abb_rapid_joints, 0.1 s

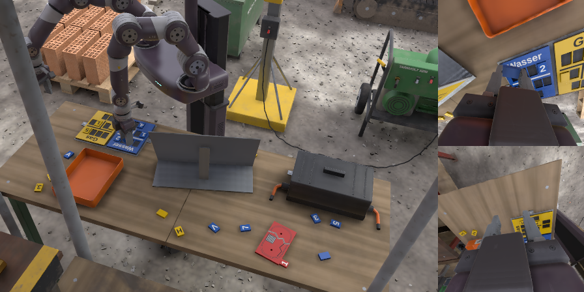R joints 3 42 19 74 0 47 56, 540 -211 194, -1 0 -100, -85 -53 1, 50. L joints -17 27 45 104 -6 5 25, 338 107 80, 0 1 -100, 4 -100 -1, 37. Torso joints 840. Base. Camera 832 1311 1270, -46 -56 -69, -80 60 5
T_ROB_R: MoveAbsJ [2.5,41.6,18.6,73.5,-0.2,46.5,55.6], vmax, fine, tool0;
T_ROB_R: g_MoveTo 49.7;
T_ROB_L: MoveAbsJ [-16.7,26.6,45.4,103.5,-5.9,4.6,24.7], vmax, fine, tool0;
T_ROB_L: g_MoveTo 36.8;
Set_torso [840.1];
Set_base [0.0,0.0,0.0];

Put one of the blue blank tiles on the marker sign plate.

T_ROB_L: MoveAbsJ [-27.6,30.1,43.2,105.2,-4.4,1.9,10.6], vmax, fine, tool0;
T_ROB_L: g_MoveTo 25.8;
Set_base [0.0,-0.1,0.0];
